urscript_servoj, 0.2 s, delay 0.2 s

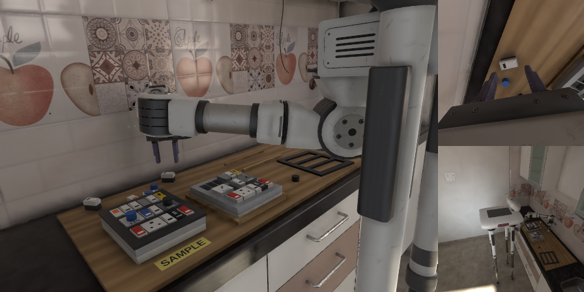R joints -41 95 90 76 84 92 17, 844 25 917, -2 0 -100, -79 -61 1, 57. Torso joints 617. Base. Camera 7 514 1219, 72 -64 -27, -67 -74 -7
servoj([-0.7088, 1.6637, 1.5742, 1.3319, 1.4693, 1.6024, 0.2889])
rq_move(124)
set_torso([0.617])
set_base([0.000, 0.000, 0.0000])

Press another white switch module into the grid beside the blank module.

servoj([-0.6997, 1.6402, 1.5978, 1.3190, 1.4962, 1.5721, 0.2831])
